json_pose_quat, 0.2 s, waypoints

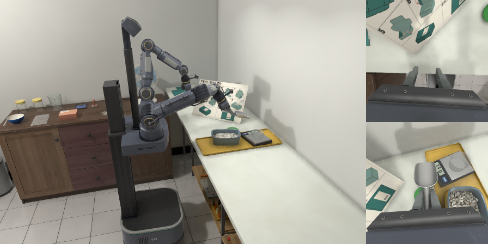R 632 -36 149, 58 -6 -81, -12 -99 -1, 16. L 389 280 182, 17 0 -99, 0 -100 0, 46. Base. Camera 47 -1743 935, 12 90 -43, 99 -16 -4
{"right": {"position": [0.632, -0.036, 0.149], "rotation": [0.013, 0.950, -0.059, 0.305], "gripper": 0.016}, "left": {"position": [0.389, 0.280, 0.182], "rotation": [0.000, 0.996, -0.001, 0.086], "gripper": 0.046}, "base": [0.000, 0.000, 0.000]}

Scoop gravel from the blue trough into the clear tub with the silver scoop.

{"right": {"position": [0.540, -0.076, 0.165], "rotation": [0.014, 0.972, -0.079, 0.222], "gripper": 0.000}, "left": {"position": [0.389, 0.281, 0.182], "rotation": [0.000, 0.996, -0.001, 0.087]}, "base": [0.000, 0.000, -0.001]}
